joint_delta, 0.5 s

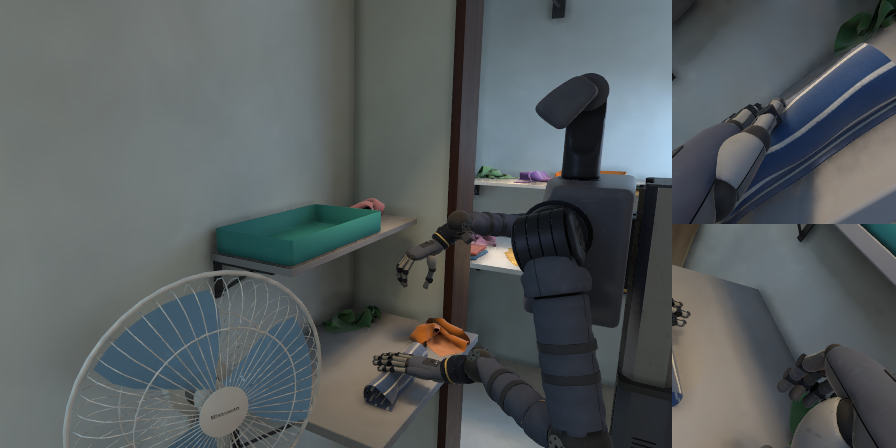R joints 38 63 -47 125 61 -50 11, 472 -175 953, 13 12 -98, 71 68 18, 51, tips 14 14 124, 21 80 125, 4 80 125, -12 81 122, -28 83 109. L joints -18 15 -42 113 -57 -48 66, 388 62 756, 47 -2 -88, -88 2 -47, 29, tips 56 -104 74, 27 -143 97, 4 -153 102, -18 -145 97, -40 -123 85. Torso joints 713. Base. Camera -50 1109 1419, 52 -83 -21, -85 -53 0

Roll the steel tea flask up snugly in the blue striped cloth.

R500499500499500500500501t500500500i500500500m500500500r500500500l500500500 L483502497505485498506501t499500502i500500500m500500499r500500500l500500500
